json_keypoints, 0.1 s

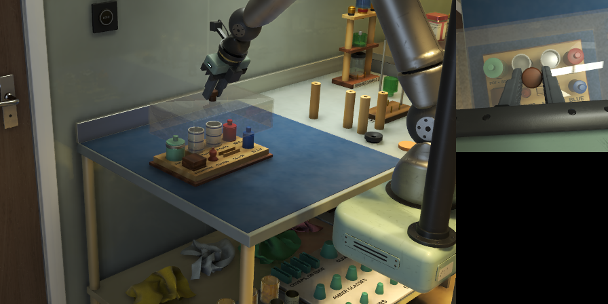R 617 83 190, 50 -2 -87, -4 -100 0, 26. Camera -627 1219 738, 66 -64 -39, -68 -73 3
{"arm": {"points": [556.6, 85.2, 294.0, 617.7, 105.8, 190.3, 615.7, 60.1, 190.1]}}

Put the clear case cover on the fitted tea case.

{"arm": {"points": [554.8, 85.5, 263.1, 615.2, 101.4, 159.1, 614.2, 65.5, 159.3]}}
